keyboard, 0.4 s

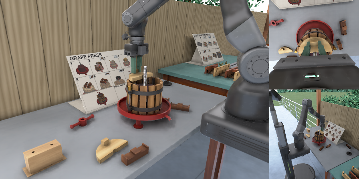R 11 221 882, 0 100 0, 71 0 70, 24. Base. Camera 440, 1 34 94, 100 -2 0

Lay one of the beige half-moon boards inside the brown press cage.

> d2 f2 s2 x24
